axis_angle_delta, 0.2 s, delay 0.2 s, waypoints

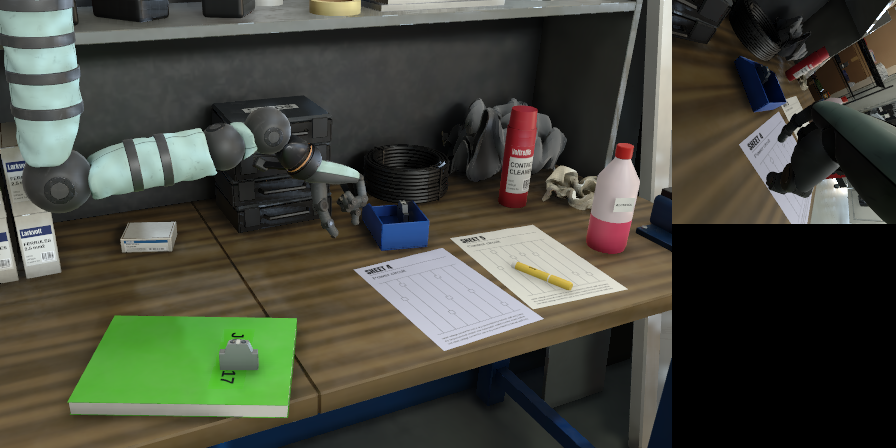R 440 -20 117, 19 -28 -94, 94 32 9, 28, tips 15 17 124, 23 76 125, 5 44 74, -11 40 66, -27 37 60. Base. Camera -44 -1030 641, 38 82 -42, 91 -41 1

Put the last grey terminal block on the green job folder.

position: 7.9 6.3 0.0; rotation: 0.08 -0.31 0.95 13.7; thumb: 0.0 0.0 0.0; index: 0.0 0.0 0.0; middle: 0.0 0.0 0.0; ring: 0.0 0.0 0.0; little: -0.1 0.0 0.0
base: 0.0 0.0 0.0
